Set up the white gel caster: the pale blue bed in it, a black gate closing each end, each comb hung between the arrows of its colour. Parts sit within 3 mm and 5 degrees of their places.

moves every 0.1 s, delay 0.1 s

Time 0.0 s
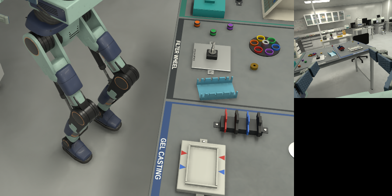C547 R394697527589507456457489411138e366615581

hold
B504501500
B516504500
B530508500
B543511499
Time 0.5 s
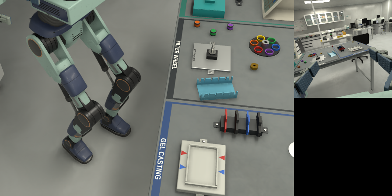C547 R398697526589507456456489411138e369615580

B551512499
B554513500
B552513500
B547512499
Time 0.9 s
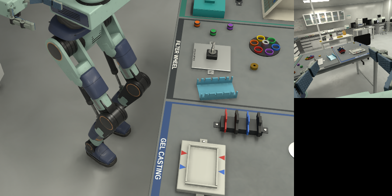C547 R423697516589507456456489411138e394615570

B535509499
B521505500
hold
hold
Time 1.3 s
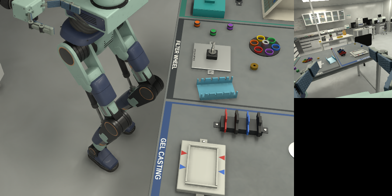C547 R434697512589507455456489411138e405615566

hold
hold
hold
hold
R503500499
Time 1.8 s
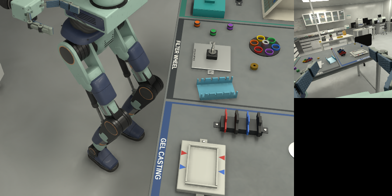C547 R432697513589507456456489411138e404615566

R509500496501500502500
R522500491503500505500
R534501486505500508500
R544501483507499511500
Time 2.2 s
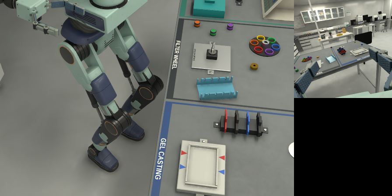C547 R439697510589513456457490410138e408612565

R548502482508499513500
R550503483508498514500
R549504484508497515500
R548506485508496516500
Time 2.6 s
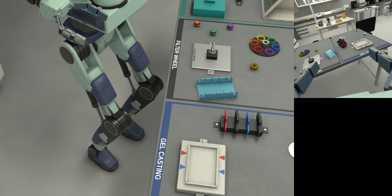C547 R463699501585538463462493408138e435598563

R548509487508495516500
R546511489508495515500
R546513490507494516500
R545516491506493516500
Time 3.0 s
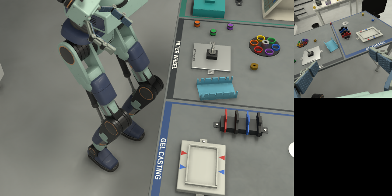C547 R484703495575561476472497404138e452594565

R545519493505493515500
R544521494504493513500
R543523495503492511500e493505477
R543526496502492507500e487509467
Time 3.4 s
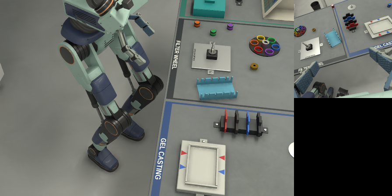C547 R503713492563577490484500401138e454595559

R542526497500492504500e488513460
R542527500500492502500
R542527500500493500500
R542528502500493499500
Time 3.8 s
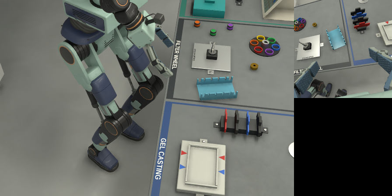C547 R520723492561579497495501400138e450600546

R540526503499494500500
R539525505499495500500
R539524507500495499500
R538521508500496499500
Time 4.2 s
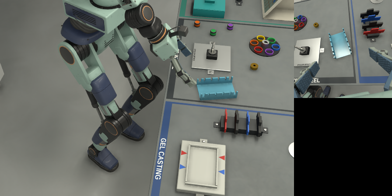C547 R537735493561579503504500400138e453609528

R537519509500497500500
R535516510
R530513510
R520509507
